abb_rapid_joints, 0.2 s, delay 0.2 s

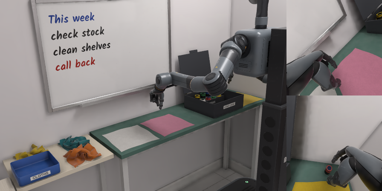R joints -7 13 3 114 8 -63 29, 535 -344 129, 20 19 -96, 91 -39 11, 27, tips 16 16 124, 26 76 125, 6 44 75, -13 40 66. L joints -33 57 13 122 59 -48 -2, 417 448 142, 2 -1 -100, -98 20 -2, 20, tips 17 -21 124, 26 -71 125, 6 -44 75, -13 -40 67. Torso joints 718. Base. Camera -890 1463 740, 78 -54 -30, -58 -81 -5
T_ROB_R: MoveAbsJ [-6.9,13.3,3.1,114.1,8.4,-62.6,28.7], vmax, fine, tool0;
T_ROB_R: g_MoveTo 26.9;
T_ROB_R: Set_thumb [16.5,16.2,123.8];
T_ROB_R: Set_index [26.1,75.6,125.0];
T_ROB_R: Set_middle [5.6,43.6,74.6];
T_ROB_R: Set_ring [-13.1,40.4,66.4];
T_ROB_L: MoveAbsJ [-33.1,57.4,13.4,122.0,59.1,-48.2,-1.7], vmax, fine, tool0;
T_ROB_L: g_MoveTo 19.8;
T_ROB_L: Set_thumb [17.0,-21.1,123.5];
T_ROB_L: Set_index [25.7,-71.0,125.1];
T_ROB_L: Set_middle [5.6,-43.8,74.9];
T_ROB_L: Set_ring [-13.1,-40.2,66.6];
Set_torso [717.9];
Set_base [0.0,0.0,0.0];

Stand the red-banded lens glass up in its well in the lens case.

T_ROB_R: MoveAbsJ [-4.7,11.6,3.1,106.6,2.3,-56.8,43.2], vmax, fine, tool0;
T_ROB_R: g_MoveTo 27.5;
T_ROB_R: Set_thumb [16.6,16.0,123.8];
T_ROB_R: Set_index [26.0,75.8,125.0];
T_ROB_R: Set_middle [5.6,44.1,74.0];
T_ROB_R: Set_ring [-13.3,40.3,66.1];
T_ROB_L: MoveAbsJ [-33.1,57.4,13.3,121.9,59.1,-48.2,-1.7], vmax, fine, tool0;
T_ROB_L: Set_thumb [17.0,-20.9,123.5];
T_ROB_L: Set_index [25.4,-70.3,125.0];
T_ROB_L: Set_middle [5.6,-44.2,74.8];
T_ROB_L: Set_ring [-13.4,-40.0,65.8];
